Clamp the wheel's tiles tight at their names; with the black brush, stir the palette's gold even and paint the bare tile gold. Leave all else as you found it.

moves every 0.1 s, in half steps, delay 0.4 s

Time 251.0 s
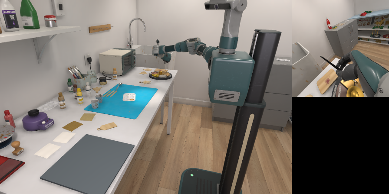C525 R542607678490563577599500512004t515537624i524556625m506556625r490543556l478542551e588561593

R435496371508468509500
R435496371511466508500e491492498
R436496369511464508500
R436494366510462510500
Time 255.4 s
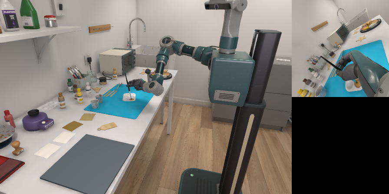C525 R474617538406526520521500598004t515537624i524556625m506556625r490543556l478542551e536557561

R512436517498506499500
R535442557497514498500
R556464598494522495500
R570484623492528494500
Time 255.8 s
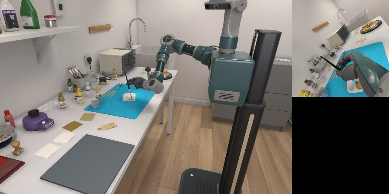C525 R474613538406526520521500598004t515537624i524556625m506556625r490543556l478542551e537555562

R575496627490532493500e593490566
R575500627492536491500
R573500625492538491500
R575502629489540492500
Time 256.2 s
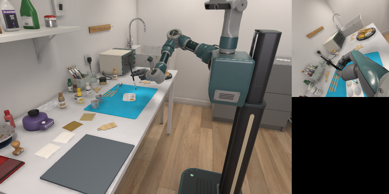C525 R484603558411530533535503594004t515537624i524556625m506556625r490543556l478542551e553547576

R577504631487540490500
R578502629488540489500e593514530
R578502629490542490500e585526524
R578502629490542490500e578534519
